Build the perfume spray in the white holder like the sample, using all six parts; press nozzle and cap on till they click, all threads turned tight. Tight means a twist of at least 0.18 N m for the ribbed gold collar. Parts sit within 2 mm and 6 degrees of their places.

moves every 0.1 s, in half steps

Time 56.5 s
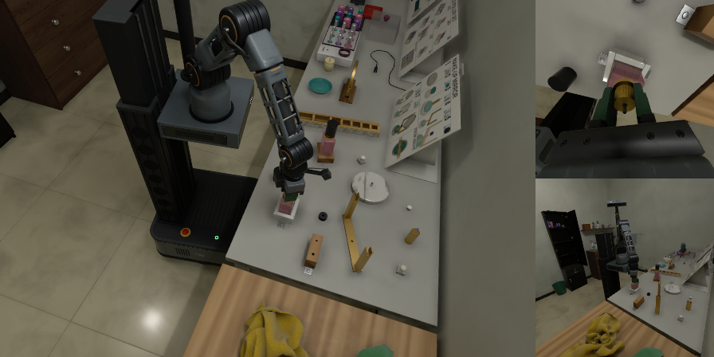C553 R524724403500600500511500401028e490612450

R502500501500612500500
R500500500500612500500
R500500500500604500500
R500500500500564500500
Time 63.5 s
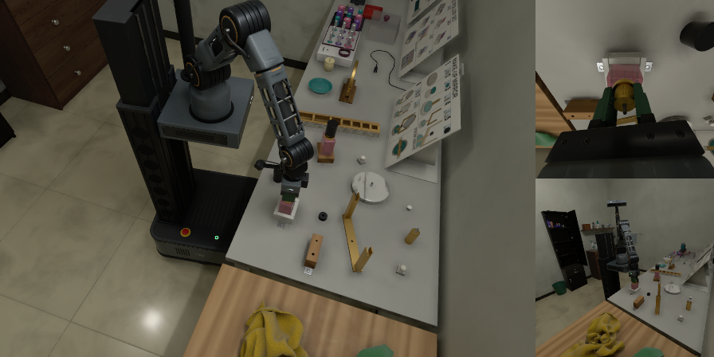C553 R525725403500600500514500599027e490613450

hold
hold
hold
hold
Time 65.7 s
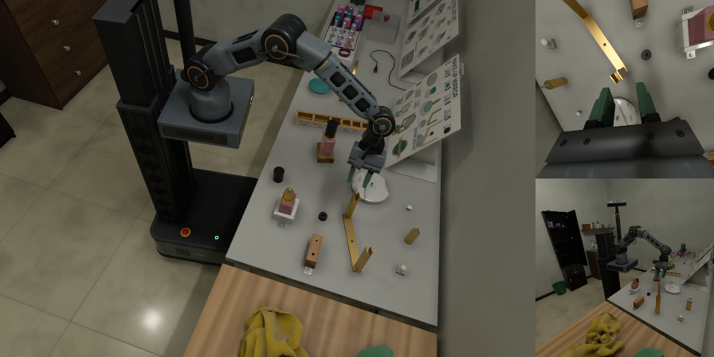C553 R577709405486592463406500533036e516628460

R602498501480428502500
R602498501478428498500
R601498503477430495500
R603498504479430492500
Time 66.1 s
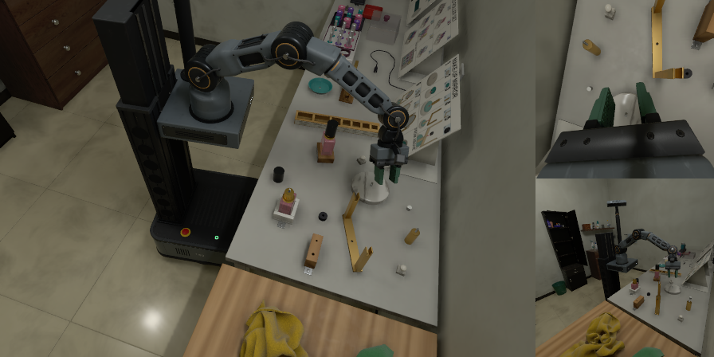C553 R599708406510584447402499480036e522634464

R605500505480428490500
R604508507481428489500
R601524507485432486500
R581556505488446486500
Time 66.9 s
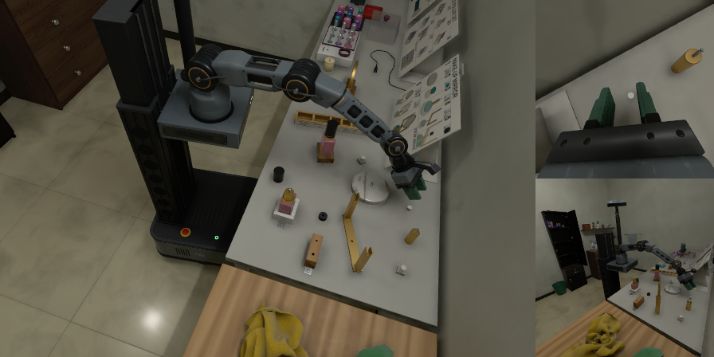C553 R631731409556571458441499420036e531662461

R502560497
R499532497501500498500
hold
hold
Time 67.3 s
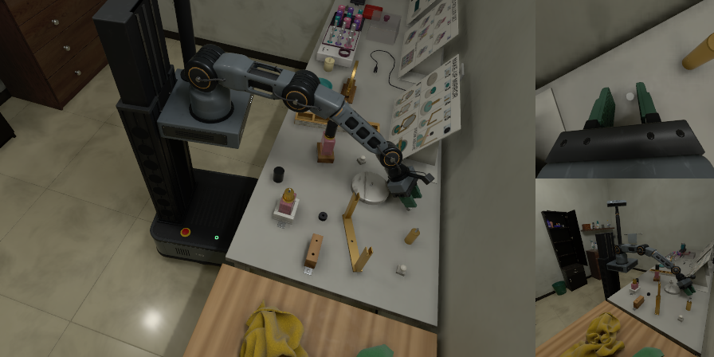C553 R631739409557571458441500419036e532669460

hold
R504510493
R507518485
R506522487
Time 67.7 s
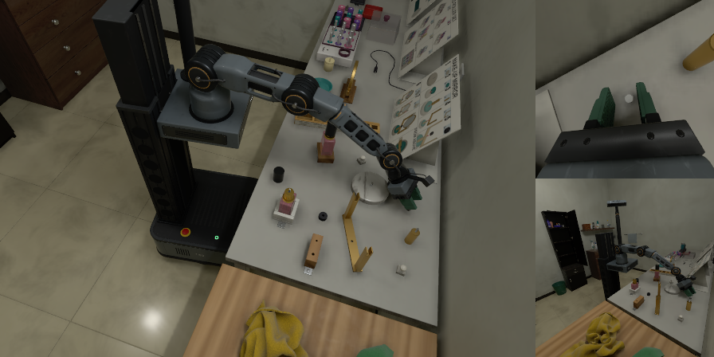C553 R632741407557571458441500419036e531673459

R505518491
R503518495
R499518497
R498512499
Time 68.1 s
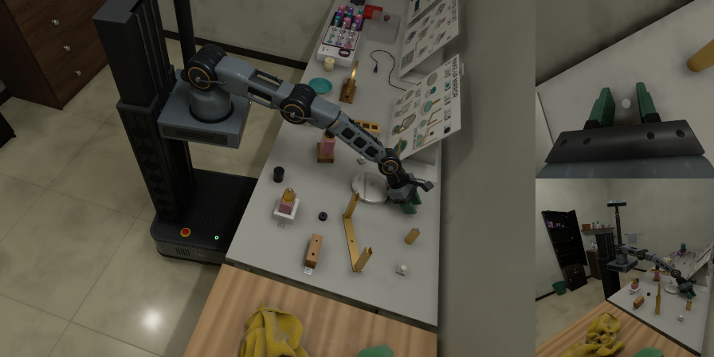C553 R632745406557571458441500419036e531680459

hold
hold
R500500500500500500464
hold
hold
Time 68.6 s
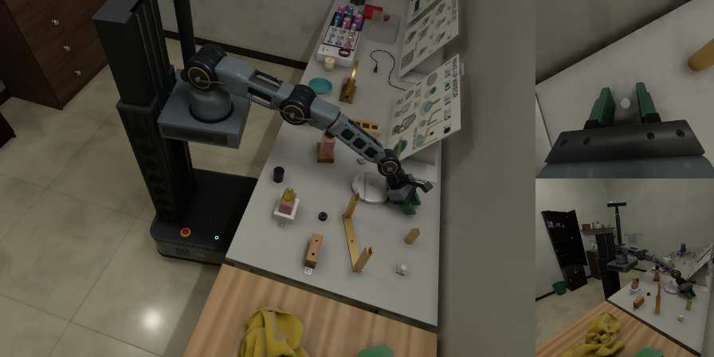C553 R632746406557571458441500419035e531681459

hold
hold
hold
hold
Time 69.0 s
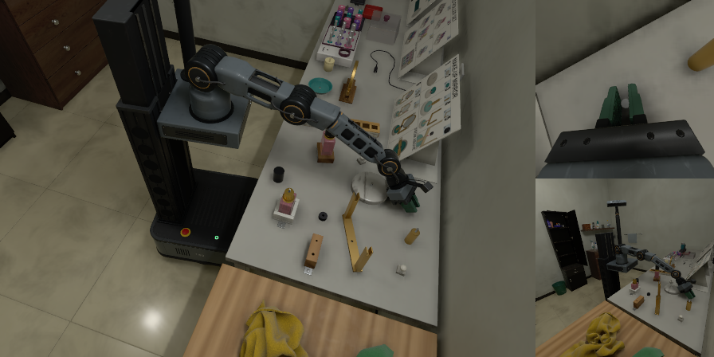C553 R632746406557571458441500419014e531681459

hold
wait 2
R500472500
R497442501
R488416500500502500500
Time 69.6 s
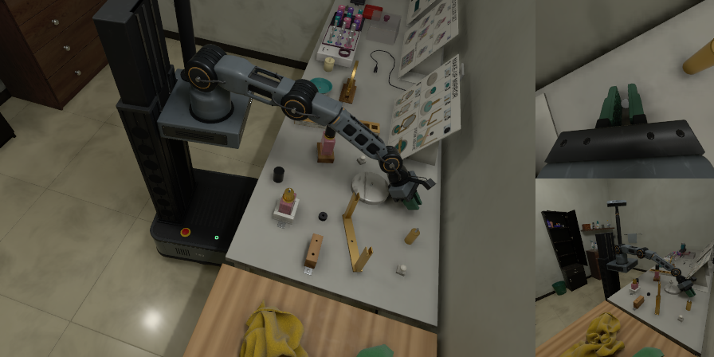C553 R632740406558570458441500419014e531673459

R479412499500506500500
R463410499500510500500
R444418499502514501500
R424434498502520501500
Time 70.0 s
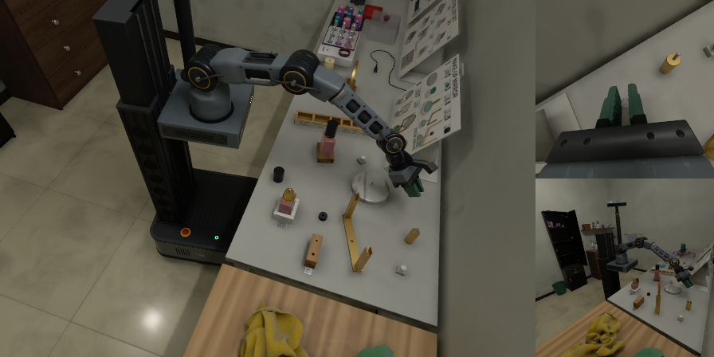C553 R624721406555570455436501423014e527649460

R405454498501524503500
R395474499499526502500
R389486498499528502500
R389492498502530501500
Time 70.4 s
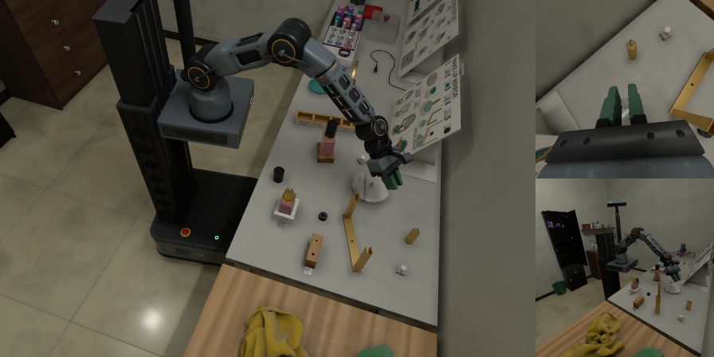C553 R603714405545570445423500436014e518629463

R389492498502530501500
R387492497499528502500
R387492497499528502500
R389492498500530500500
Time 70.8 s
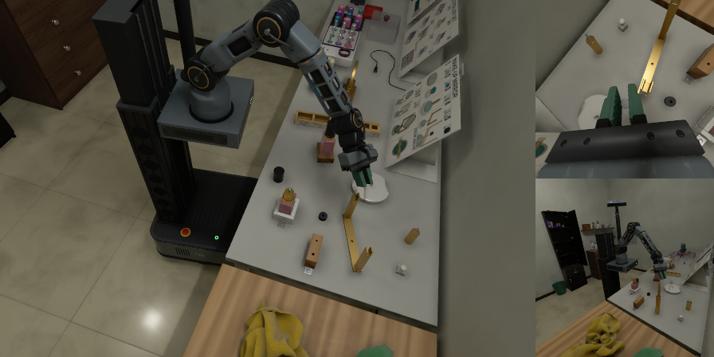C553 R579711405533570437411500454014e508617465

R387490497500530500500
R387490497501530503500
R389492498501530503500
R389492498499530502500
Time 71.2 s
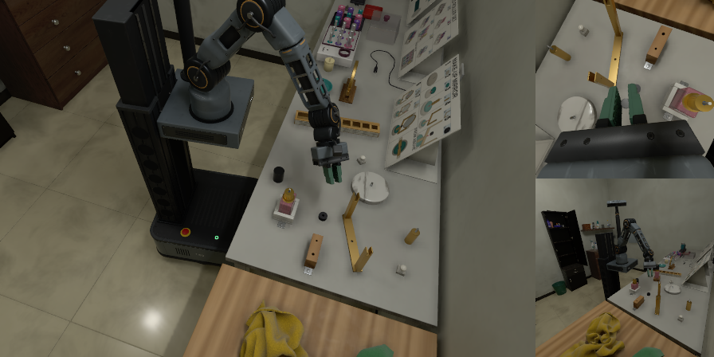C553 R555709405519571432404500474014e498609467

R388492500500528500500
R389496498500528500500
R398502499499526502500
R423510500501522503500
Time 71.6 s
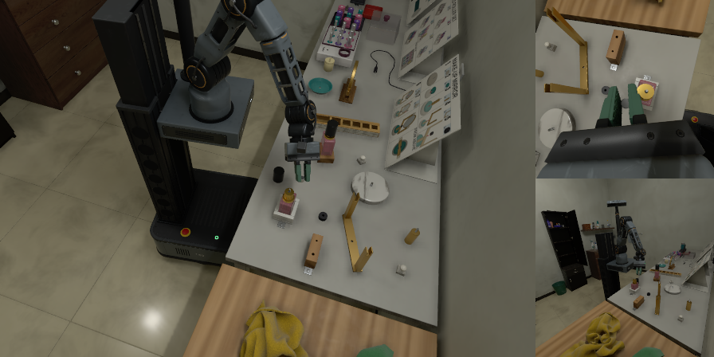C553 R531708405505570429400501493014e489603469

R449516499502516501500
R475514499
hold
hold
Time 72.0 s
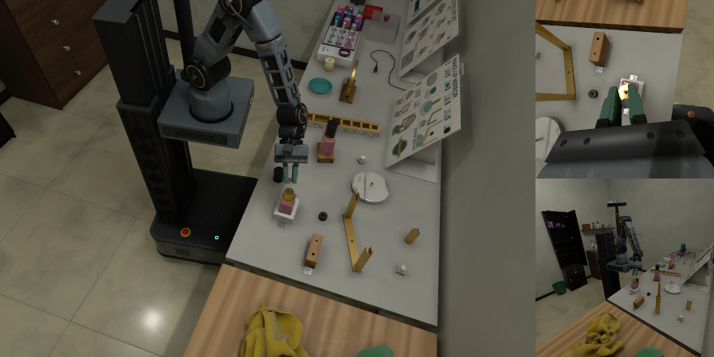C553 R524710405500571429400500500014e488603468

R500500500
R499500497
R501500491
R502502485
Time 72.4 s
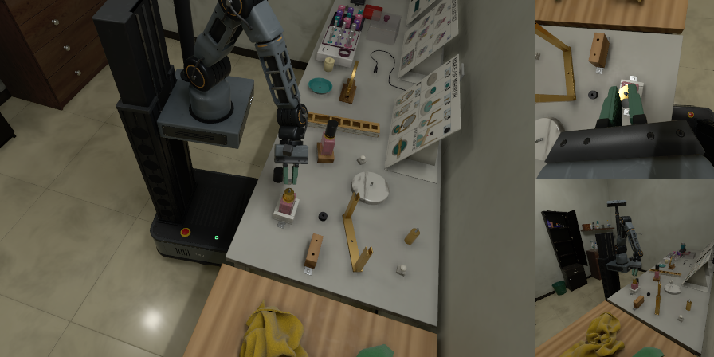C553 R524711404500571429400500500014e488604467

R503504480
R503504480
R501506487
R502508492
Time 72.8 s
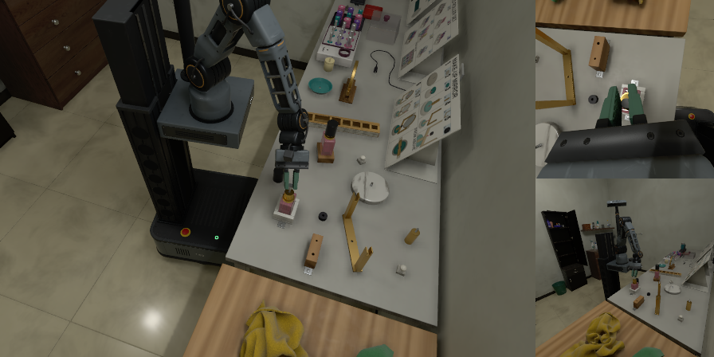C553 R525712400500571429400500500014e489605465

R502508497
R500510500
R498512499
R500512500
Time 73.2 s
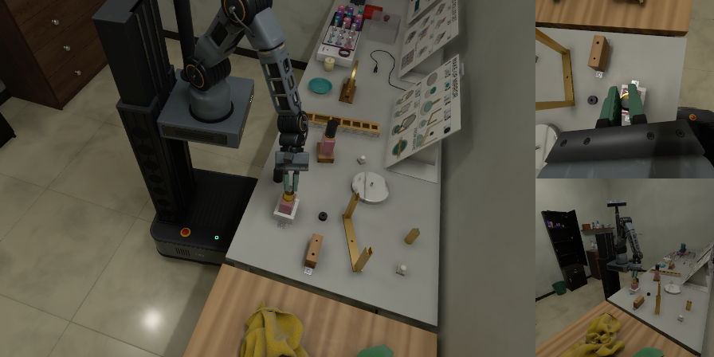C553 R525713400500571429400500500014e491606464

R500514500500500500500
R500516500
R500514500
R500510500
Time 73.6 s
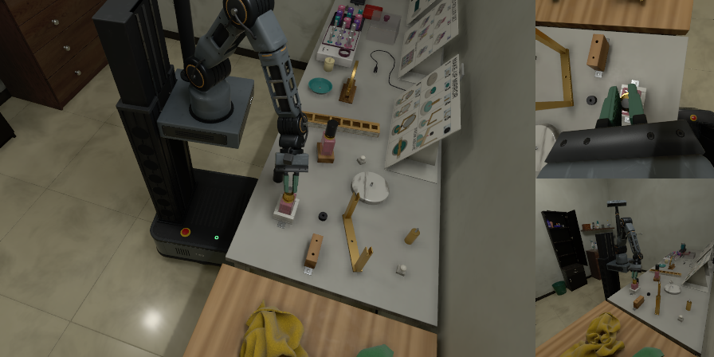C553 R525715400500570429400500500014e492607463

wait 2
R500502500
R500500500
R500496500
R500492500
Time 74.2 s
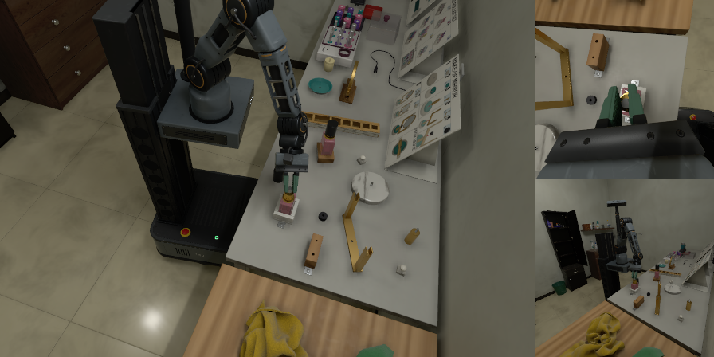C553 R525715400500571429400500500014e491607463

hold
hold
hold
R500502500
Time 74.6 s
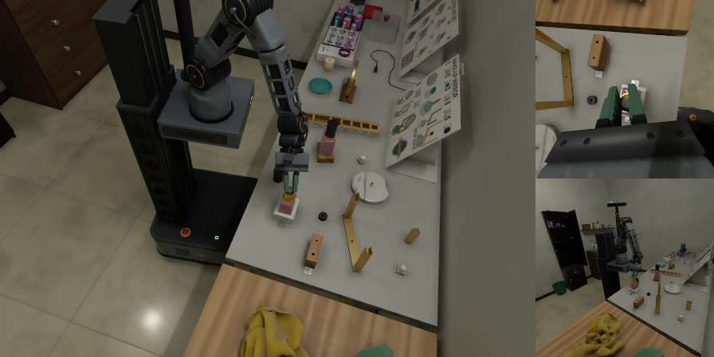C553 R525714400500571429400500500014e491606464

R500508500500500500516
hold
hold
hold
